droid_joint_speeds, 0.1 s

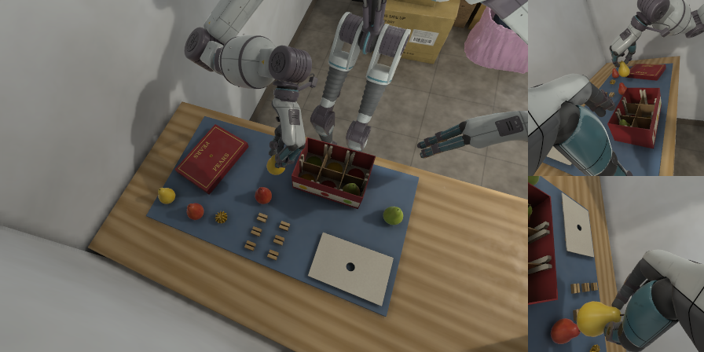R joints 67 29 -61 128 20 -89 10, 615 21 224, 46 -30 -84, 59 80 4, 10, tips 21 37 153, 23 79 154, 9 56 79. L joints -7 50 44 129 104 -86 -21, 385 401 275, -9 -33 -94, -72 68 -17, 119, tips 21 14 152, 30 -130 154, 6 -130 154. Torso joints 511. Base. Camera 930 300 965, -30 -34 -89, -55 83 -13

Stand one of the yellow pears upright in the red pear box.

[-0.08, -0.33, -0.31, 0.12, -0.37, -0.28, 0.16, 1.00, 0.000, 0.000, 0.000, 0.000, 0.000, 0.000, 0.000, 0.000, 0.000, 0.00, 0.00, -0.01, 0.00, -0.01, 0.00, 0.00, 0.00, 0.000, 0.000, 0.000, 0.000, 0.000, 0.000, 0.000, 0.000, 0.000, 0.003, 0.000, 0.000, 0.00]
